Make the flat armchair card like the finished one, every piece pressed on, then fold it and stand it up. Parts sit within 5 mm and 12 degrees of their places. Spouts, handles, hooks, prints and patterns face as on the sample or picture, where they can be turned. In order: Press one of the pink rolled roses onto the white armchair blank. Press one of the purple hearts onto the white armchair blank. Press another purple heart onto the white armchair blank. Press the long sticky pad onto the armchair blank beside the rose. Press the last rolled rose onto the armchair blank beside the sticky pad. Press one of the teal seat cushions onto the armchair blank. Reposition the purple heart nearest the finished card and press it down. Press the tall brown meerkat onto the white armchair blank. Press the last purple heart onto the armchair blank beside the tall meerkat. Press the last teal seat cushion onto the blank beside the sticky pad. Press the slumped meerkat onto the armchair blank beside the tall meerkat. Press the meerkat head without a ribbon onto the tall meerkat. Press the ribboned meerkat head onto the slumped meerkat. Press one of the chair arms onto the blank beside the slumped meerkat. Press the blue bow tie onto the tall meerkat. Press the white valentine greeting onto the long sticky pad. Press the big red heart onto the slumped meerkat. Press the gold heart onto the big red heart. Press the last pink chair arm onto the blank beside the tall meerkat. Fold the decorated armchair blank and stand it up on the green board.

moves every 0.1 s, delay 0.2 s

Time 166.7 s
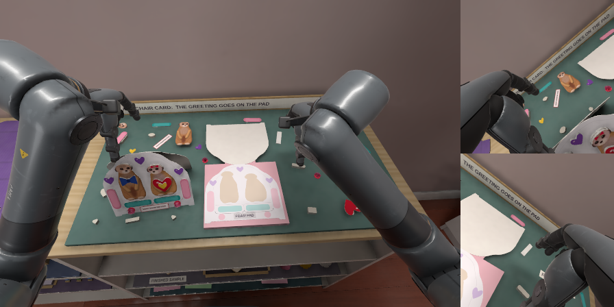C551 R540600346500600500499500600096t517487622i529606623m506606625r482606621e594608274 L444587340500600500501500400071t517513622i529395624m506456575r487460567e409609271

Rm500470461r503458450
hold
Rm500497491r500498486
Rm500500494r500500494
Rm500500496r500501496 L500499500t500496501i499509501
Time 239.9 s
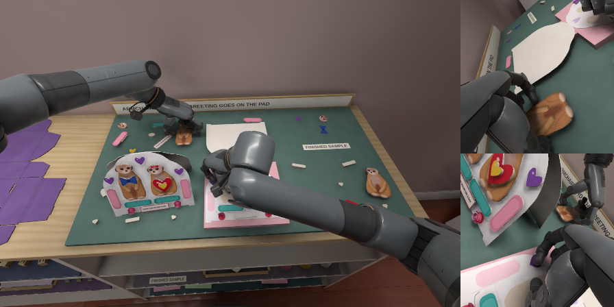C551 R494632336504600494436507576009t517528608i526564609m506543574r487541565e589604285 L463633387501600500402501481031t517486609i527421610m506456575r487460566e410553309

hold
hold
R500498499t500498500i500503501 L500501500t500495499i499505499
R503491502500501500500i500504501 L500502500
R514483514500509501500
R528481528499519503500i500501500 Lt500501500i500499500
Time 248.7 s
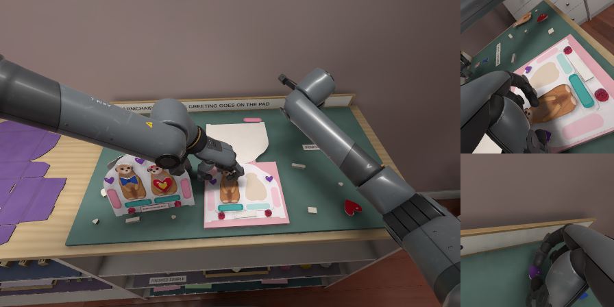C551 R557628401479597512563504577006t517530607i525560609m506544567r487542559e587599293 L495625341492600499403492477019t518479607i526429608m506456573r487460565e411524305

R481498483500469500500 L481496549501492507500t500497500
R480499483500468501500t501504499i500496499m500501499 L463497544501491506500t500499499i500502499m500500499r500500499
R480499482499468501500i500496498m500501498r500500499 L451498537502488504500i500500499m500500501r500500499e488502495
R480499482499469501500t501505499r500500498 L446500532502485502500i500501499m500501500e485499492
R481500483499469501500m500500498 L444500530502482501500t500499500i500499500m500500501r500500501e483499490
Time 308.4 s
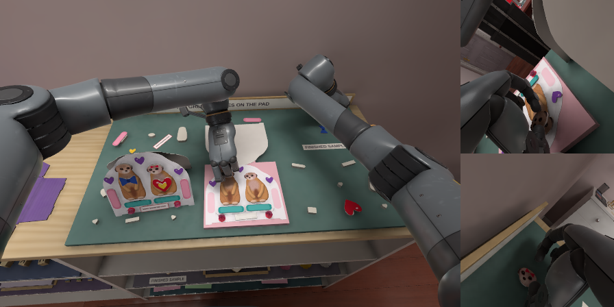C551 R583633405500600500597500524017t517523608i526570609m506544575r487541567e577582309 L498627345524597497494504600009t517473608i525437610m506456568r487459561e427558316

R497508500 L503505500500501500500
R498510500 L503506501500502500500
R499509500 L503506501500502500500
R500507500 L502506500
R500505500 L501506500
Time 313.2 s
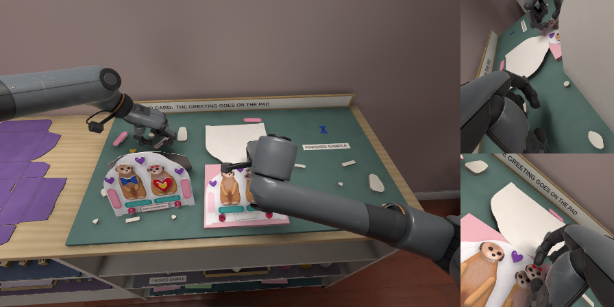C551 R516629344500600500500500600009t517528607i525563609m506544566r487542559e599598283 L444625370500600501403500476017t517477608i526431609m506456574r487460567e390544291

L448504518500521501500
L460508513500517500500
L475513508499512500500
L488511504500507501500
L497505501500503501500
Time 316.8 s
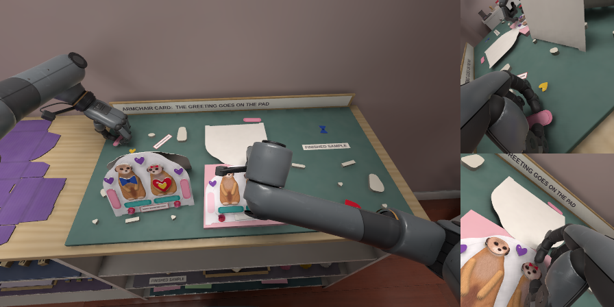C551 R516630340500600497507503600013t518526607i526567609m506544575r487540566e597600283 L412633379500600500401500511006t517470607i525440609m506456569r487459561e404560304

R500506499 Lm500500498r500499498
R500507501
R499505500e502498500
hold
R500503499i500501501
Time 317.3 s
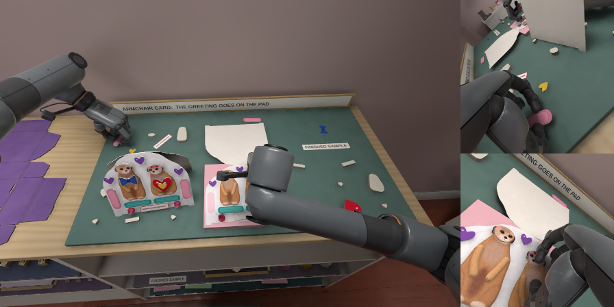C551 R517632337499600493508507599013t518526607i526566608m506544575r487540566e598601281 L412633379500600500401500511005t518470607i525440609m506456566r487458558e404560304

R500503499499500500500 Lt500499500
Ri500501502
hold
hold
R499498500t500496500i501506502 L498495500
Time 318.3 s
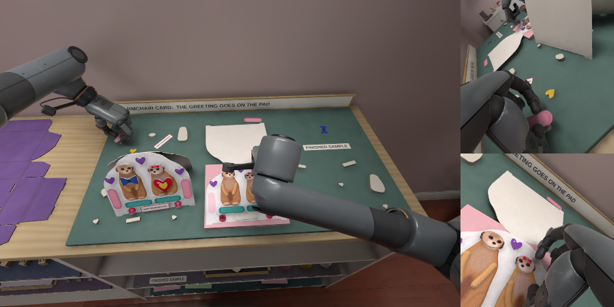C551 R522628341500600493508507599025t518519607i527576610m506544575r487540566e600599281 L417628379500600500401500511005t517471608i525442608m506456566r487458558e403557303

R550499542501501499500e519481496 L561497493e499492500
R548499543502502497500 L559499489m500500502e501493501
R547499542502503494500 L558500485e501494501
R547500541503504492500 L558500482e502495502
R548500541503505491500 L557500479e503494504
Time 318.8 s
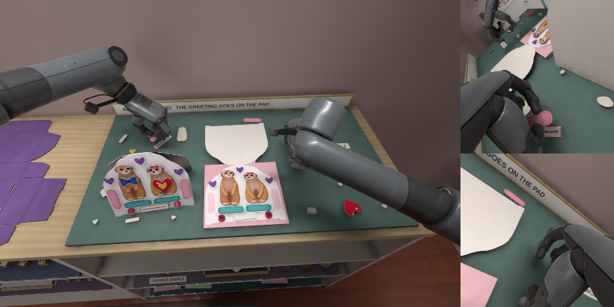C551 R547626363502600494510506599024t518518607i526574609m506544575r487540566e610589279 L448625375499600500401500511005t517471608i525442609m506456568r487459560e400553301

R547500541503505490500 L555499478
R546504541503504490500 L551500477501498500500r500500501
R543508538503504491500 L545500477501495500500
R530513527503503493500 L539500478500494499500e504491502
R516516514502501496500 L535499479500493499500
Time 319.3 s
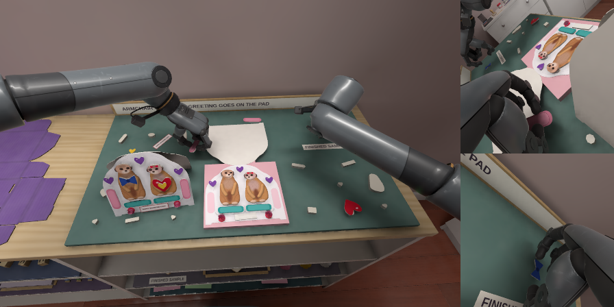C551 R574627386519598497518500598024t518518607i526574609m506544575r487540566e609583285 L478625364499600500400499509005t517471608i525442609m506456568r487459561e402549304

R506512505501500498500 L534499479500492500500
L535500477500492500500
L540500472500491500500e514484508
R500500500 L545500467501489500500
L547499464501488500500
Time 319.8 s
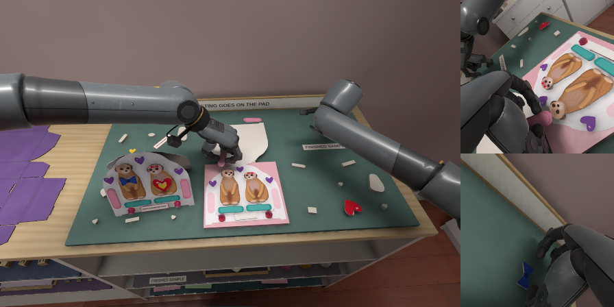C551 R580632392524597498520497598024t518518607i526574609m506544575r487540566e606584288 L498625352499600500400499495005t517471608i525442609m506456568r487459561e406545306

L548499462500488499500
L546502461500488499500
L542505464500489499500t501495498i500503499r500500499
L530507475500491498500m500500499
L517510485t501494498m500500498r500499498
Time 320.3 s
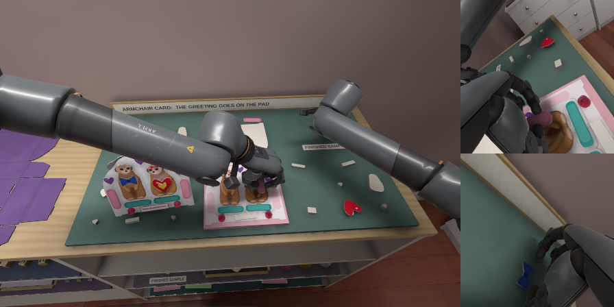C551 R580632392524597498520497598024t518518607i526574609m506544575r487540566e606584288 L524626332499600500403499474005t517471608i525442609m506456568r487459561e418543312

L507508493501498499500t501495498
Lt501496499i500502500m500500499r500500499
Lm500500501r500501501
hold
R500501500 L500500501500499500500m500500502
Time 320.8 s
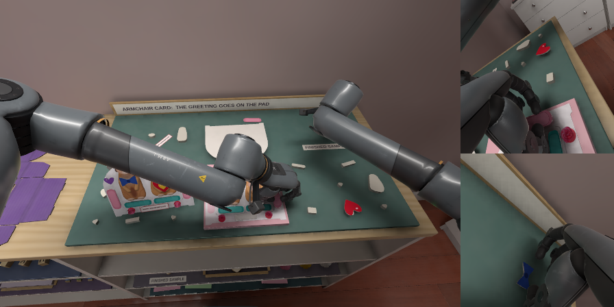C551 R580632392524597498520497598024t518518607i526574609m506544575r487540566e606584288 L531629326500600501405500468005t517470608i525442609m506456566r487458559e422554314

R499504500 L501504502500497500500
R499507499 L502508502500495500500
R499509499 L501509501500496500500
R499509500 L500507500
R500507500 L500504500
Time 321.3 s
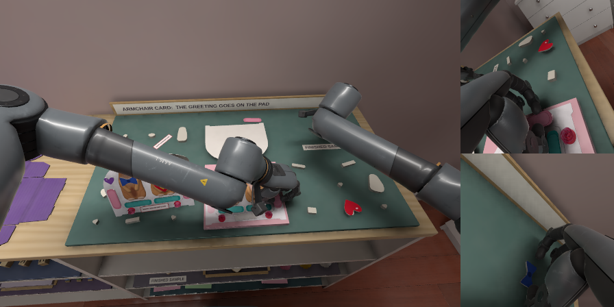C551 R580634392524597498520497598024t518518607i526574609m506544575r487540566e606585288 L531632327500600500407500463004t517470608i525442610m506456568r487459560e422557314

R500505500
R500503500
hold
hold
Rt500505500i500495500 Lt500498499i500501499
L500500500t500500501i500501500
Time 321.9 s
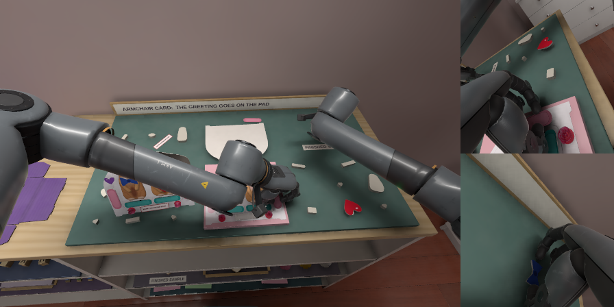C551 R580637393524597499520496598024t518518607i526574609m506544575r487540566e605586288 L531633327500600500407500462004t517470608i525442610m506456569r487459560e422559314

R500501499 Lt500501500i500499500
R500501499i500496500 Lt500502500i500498500
Rt500502500i500496501 Lt500503500i500497500
Ri500496501 Lt500503500i500497500
Rt500499500i500499500 Lt500501500i500496500m500500502r500500502
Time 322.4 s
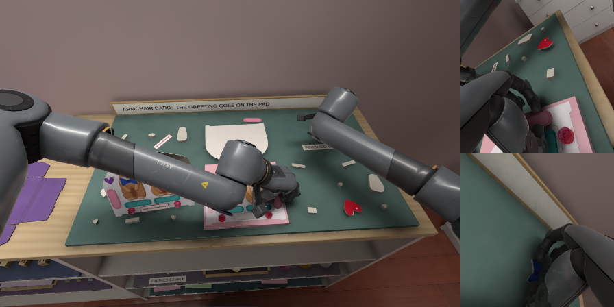C551 R580637392524597499520496598017t518523607i526569608m506544575r487540566e605586288 L531633327500600500407500462006t517471608i525440610m506456569r487459560e422559314

Rt500501499i500498499m500500497r500500498 Lm500500503r500501503
Rt500502499r500500497
Rt500504499i499496499m500500497
Rm500500497r500500497 Lt501499500m500500502r500500502
Rm500500497r500500497 Li500501500m500500503r500500503
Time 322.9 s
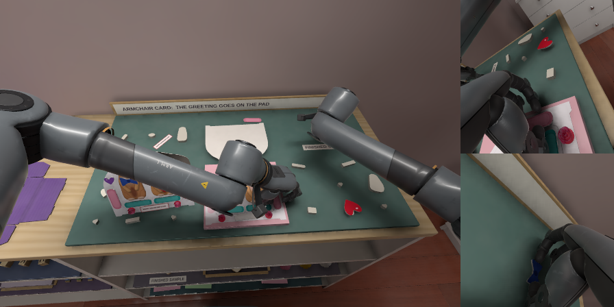C551 R580637392524597499520497598016t517523608i526568609m506544572r487540564e605586288 L531633327500600500407500462010t517472608i526436610m506456571r487460563e422559314

Rm500500497 Li500501499
Rm500500497r500500497
Lt500499500
Rm500500497r500501498
L500499500
L500495500
L498491501500500501500m500500501
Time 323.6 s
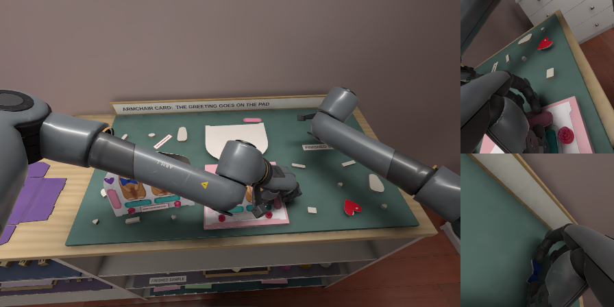C551 R580637392524597499520496598016t517523608i526568609m506544567r487541559e605586288 L531633327500600500407500462008t517471608i525437609m506456574r487460566e422559314

L490494504499500504500r500500501
L483499507497500506500
L486502505498500505500
Rt501503499m500501500r500501499 L495504502
L500507500
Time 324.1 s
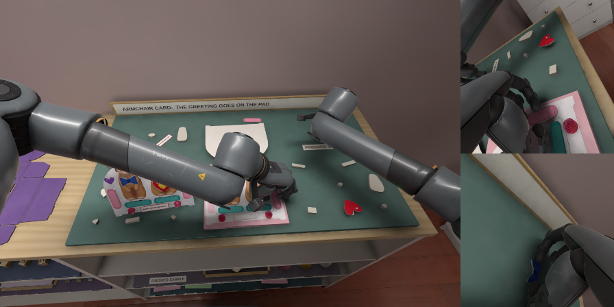C551 R580637392524597499520496598016t517523608i526568609m506544566r487541559e605586288 L527630328495600498408495462008t517471608i525437609m506456575r487460567e421553314

L500507500
L500504500
Li500499501
hold
Li500499502
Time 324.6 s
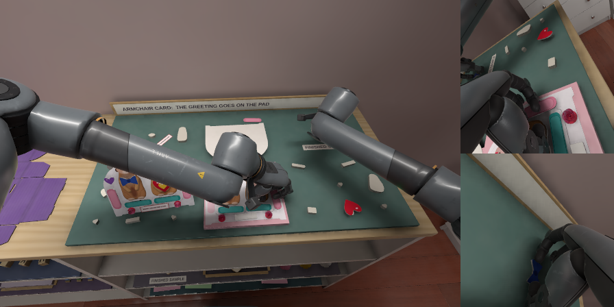C551 R580637392524597499520496598017t517523608i526568609m506545565r487542558e605586288 L526632329494600498408494462007t517471608i525437608m506456575r487460567e421554314

R500501500 Lt500503500i500496502
R500497500 L499497500
R498490499500499500500 L497491501499502500500i501495502
R486479491500492500500 L484485509499511500500
R473473482500485500500t501502499i500497499m500500501r500499501 L470483518500520500500i500500499
R466480477500481500500m500499502r500499502e515489489 L465487521500523500500i500501499
R464490475500479500500 L466493521500523499500
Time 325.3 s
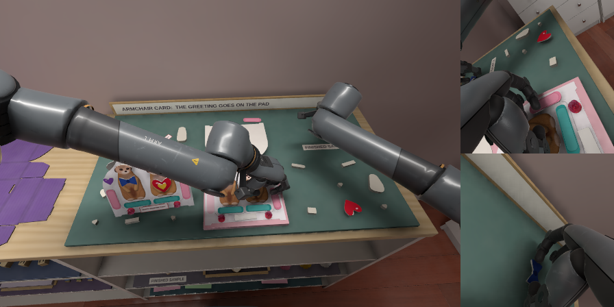C551 R576631389524597500512497599017t517523608i526568609m506545566r487542558e607585286 L520628331493600498404493473012t517473608i526433610m506456575r487460567e419548313

R464497474499478500500t500502499 L468497523500522499500e482510492
R457500471499474500500i500496498 L461499527500524499500e476535491
R449501466499470500500t500503499 L452501529499527499500e480534491
R446500463499469500500i500495498m500501499r500500499 L452500527499524499500
R446500463499469501500 L459500525499518499500
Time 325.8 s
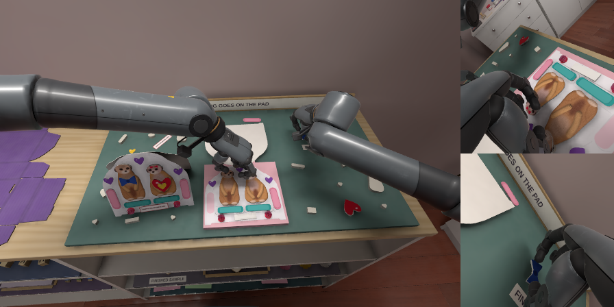C551 R554627375522597511468496595016t517523608i526568609m506544567r487541560e613581280 L500625344495600502402495517012t517474608i526434609m506456575r487460567e409544308

R447500464500468501500m500501498r500501498 L460500526499514500500
R447501464500468501500 L459501526499511500500
R447500464499468501500 L459501526499508500500e500503500
R446500464499468501500 L459501526499505500500e502502501
R447501465499469500500 L458500527e502503501
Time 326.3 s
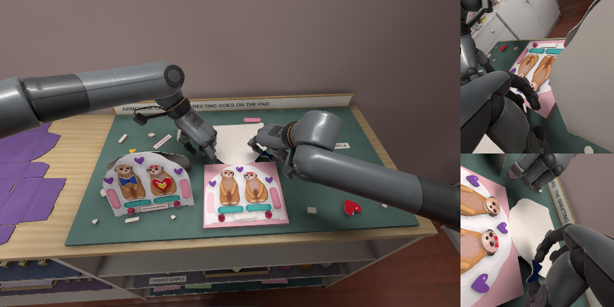C551 R525626355512597522420496560017t517523608i526568609m506545565r487542558e614580280 L477625358498600501411498545012t517474608i526434609m506456575r487460567e405552306

R450503467499471500500 L457501528500500500500e503505501
R462507475499477501500 L453506530499497499500e508508505
R476508485500486501500 L451510530499496499500
R489506493500493501500 L464515522500496500500
R497502498t501502499i500496499 L481516512
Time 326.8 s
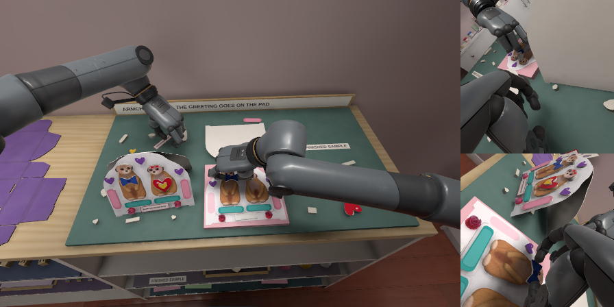C551 R501628338500597524401497514017t517523608i526568609m506545565r487542558e607581289 L453626373500600500411500545012t517474608i526434609m506456575r487460567e408555307

Ri500497499m500499502r500499502 L493511505
hold
Rm500499502r500499502 L500500500
Rm500500502
hold
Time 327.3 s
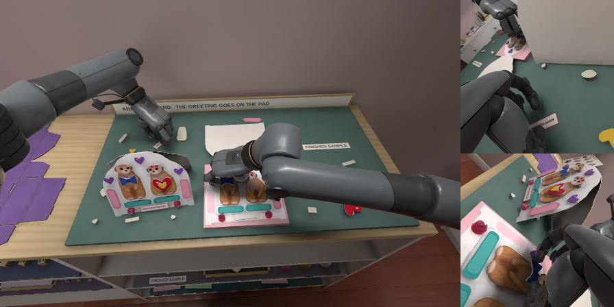C551 R498629337499597524401496510016t518523608i526568609m506544567r487541560e606582290 L445631378500600500410500543012t517474608i526434609m506456575r487460567e412560309

R502503500 L499502499
R503506499500499500500 L498505498
R502507499 L499507498
R501506499 L500508499
L500508500
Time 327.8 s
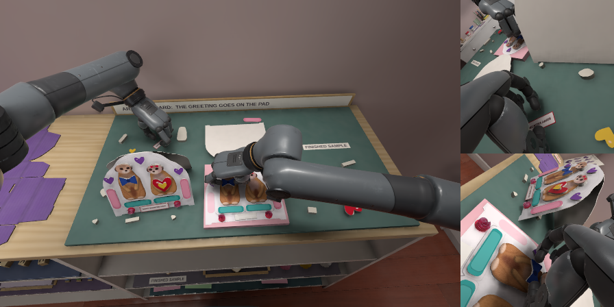C551 R499631337498597524401496510016t518523608i526568609m506544569r487541560e606582290 L444633378500600500410500543012t517474608i526434609m506456575r487460567e412560309

R500501500 L500506500
hold
hold
Lt499499499
hold
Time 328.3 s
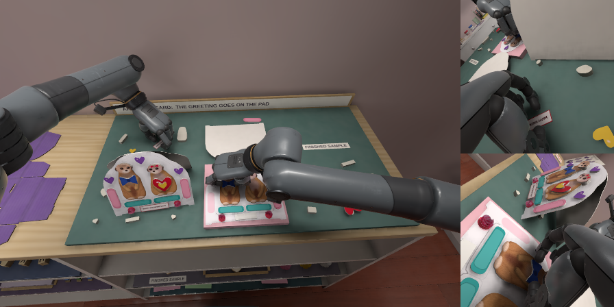C551 R499632337498597524401496510016t518523608i526568609m506544569r487541560e606583290 L444635378500600501410499543012t518474608i526434609m506456575r487460567e413561310

Rt500501499r500500501 Lt500497500i500503500
Rt500501500i500499500 Lt500495500i500505500
R500500501t500499500i500501500r500500499 L500502500
Rt500498500i500502500r500500499 L500501500t499496500i499505500
R500499501t500497500i500503500 Li500505500
R500495500t500498500i500503500m500500501r500500502 Li500505500
R501491500m500500503r500499503 Lt499498500i500505500
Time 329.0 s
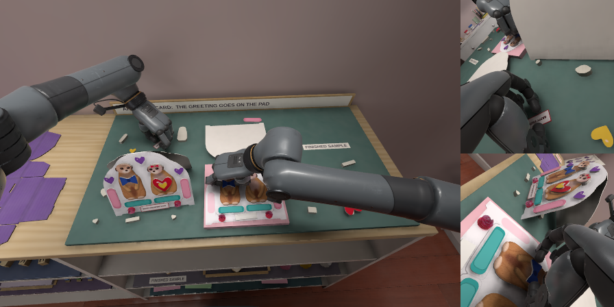C551 R499632337498597524401496510017t518522608i526569609m506544569r487541560e606583290 L444635378499600501410499543006t518470608i525439609m506456575r487460567e412561309

R507493502500500498500m500500504r500499505 Lt499497500i500505500
R513497503499501496500m500500504r500499504 Lt499501500i500505500
R515499502499501496500m500500503r500500503 Lt499500500i500503500
R514500502499501496500t500501500m500500502r500500502 Lt500497499i500502499m500500499r500500499
R508503501 Lt500495498i500503498m500500497r500500497
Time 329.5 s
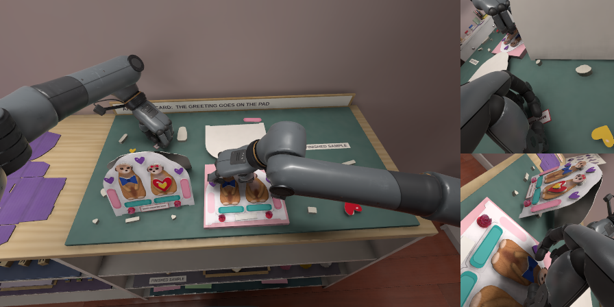C551 R502629337501597524401499510021t518520608i526571609m506544572r487540564e608580290 L444635378500600500410500543000t518467608i524447609m506456575r487460567e412561309

R503505501500500499500m500500501r500500501
R501507500 Lt500497499i500502499m500500497r500500497
R500507500 Lm500500497r500500497
Lm500500497r500500497
Lt500498500i500501500m500500497
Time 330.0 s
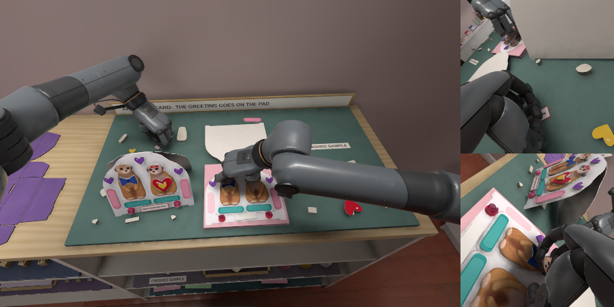C551 R506631338505597523401502511020t518521608i526571609m506544575r487540566e609578288 L444635378500600500410500543000t518464606i524450607m506456572r487460564e413562309

Li500502500m500500497r500499498
Ri500502502 Lt500497499m500500497r500499498
R501502499t500497500i501505502
R501497499t500493500i501510502 Lt500501500i500497500m500500501r500500501
R503492499i501511502 L500499500t500507502i501489501m500500505r500501504
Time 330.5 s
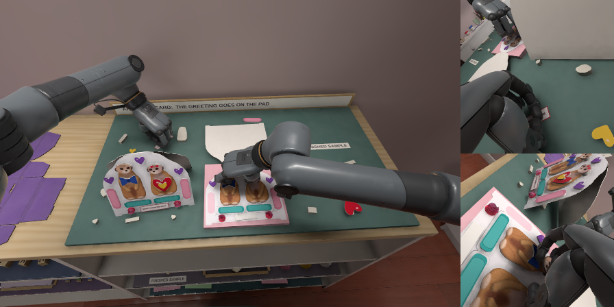C551 R506631338505597523401502511019t518521608i526570608m506544575r487540566e609579289 L444635378500600500410500543000t518463607i524451608m506456567r487459560e413562309

R518487497498497500500i501509501 L500496500t500510501i502485501m500501507r500500506
R535485493494494501500i500501500 L500492500t499510502i501487501m500500506r500500506
R548489489492494502500i500497499 L500488500t500506500m500500504
R555495488491495502500 L501487499
R557498488491500501500 L501492499
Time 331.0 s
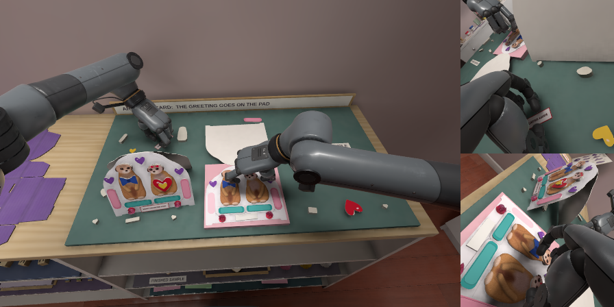C551 R517626335503598518400502505031t518515608i527581610m506544575r487540566e615571285 L444633378500600500410500543009t517472608i526436609m506456574r487459566e412561309

R557499488491505501500
R557500488491510501500e513459464
R557500488492515501500
R557500487495517501500
R556500486498517500500
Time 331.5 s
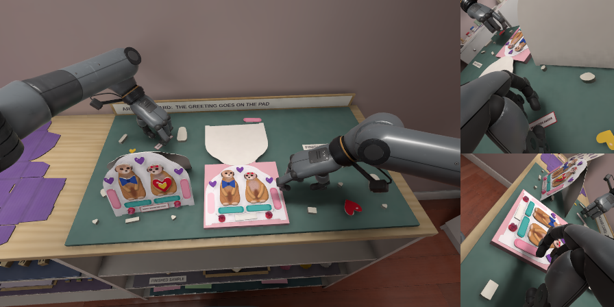C551 R547626329500600503401500513030t518515608i527578609m506544575r487540566e627550266 L444630377500600500410500543011t517473608i526435609m506456575r487459567e411559308

R555503487500519500500
R550506488500520500500
R535510491500516499500
R520512495500509499500
R509509498
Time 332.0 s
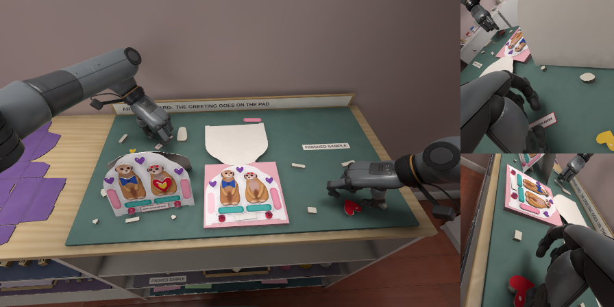C551 R576628322500600500412500547030t518514608i527578609m506544575r487540566e625527248 L444630378500600500410500543011t517473608i526435609m506456575r487459567e411559309

hold
hold
R499499500500500500500
hold
L500499500
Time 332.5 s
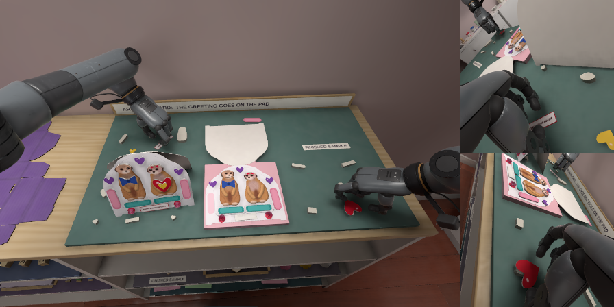C551 R580631321500600500414500551030t518514608i527578609m506544575r487540566e625526247 L444631377500600500410500543011t517473608i526435609m506456575r487459567e411559309

L500494500
L500490500500499500500
L501494499500498500500
L503501499500497500500e498495499
L502507499500497500500e499499500
L501509500
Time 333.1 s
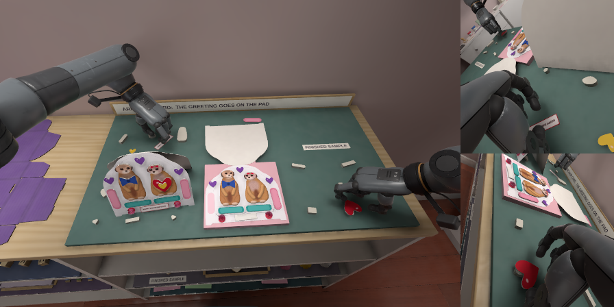C551 R579630321500600500414500551030t518515608i527578609m506544575r487540566e625526247 L444628377500600500409500542011t517473608i526435609m506456575r487459567e410558308

hold
hold
hold
L500504499
L500509498
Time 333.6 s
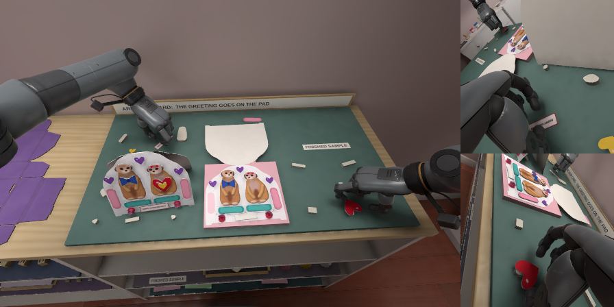C551 R579630321500600500414500551030t518514608i527578609m506544575r487540566e624526247 L445630377500600500408500539011t517473608i526435609m506456575r487459567e410558308

L500510499
L500508500
L501507500
L501506500
L500503500
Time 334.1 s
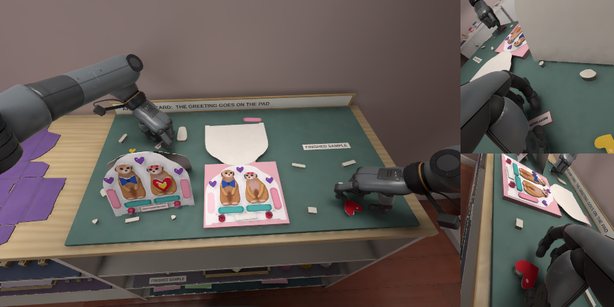C551 R579630321500600500414500551030t518514608i527578609m506544575r487540566e624526247 L445635377500600500408500539011t517473608i526435609m506456575r487459567e410560308

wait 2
Lt500497500i500502500
Lt500495500i500505500
hold
Li500505500
Li500504500
